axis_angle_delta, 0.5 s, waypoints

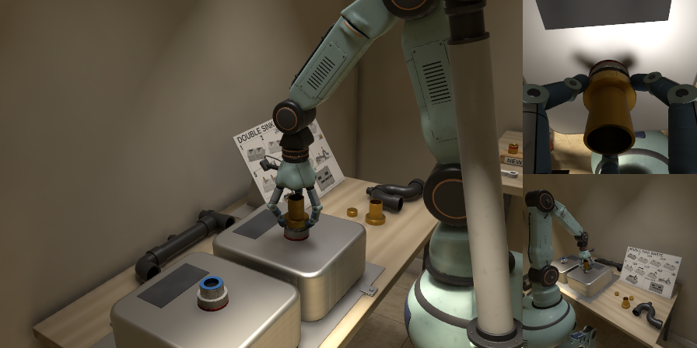R 306 -33 170, 0 0 -100, -73 -68 0, 50, tips 0 -34 146, 29 16 146, -28 16 146. Base. Camera -51 947 725, 38 -84 -39, -92 -39 -5

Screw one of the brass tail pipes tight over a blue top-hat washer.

position: -0.2 -0.1 0.0; rotation: 0.00 0.00 1.00 24.4; gripper: 7.0; thumb: 0.0 -1.0 0.0; index: 0.8 0.5 0.0; middle: -0.9 0.5 0.0
base: 0.0 0.0 0.0
